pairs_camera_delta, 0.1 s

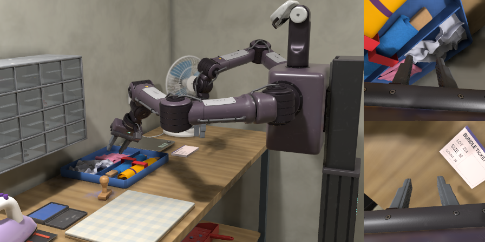R 74 56 1770, -7 99 8, -41 -10 91, 43. L -251 105 1587, -51 73 45, -84 -29 -46, 39. Base. Camera 1405, -1 -97 -24

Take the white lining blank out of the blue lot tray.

R: position x=+0 y=+0 z=+0 | L: position x=-4 y=+7 z=-8 rotation rx=+5.2 ry=-6.8 rz=-3.8 | base forward=+0 left=+0 turn_left=+0.0
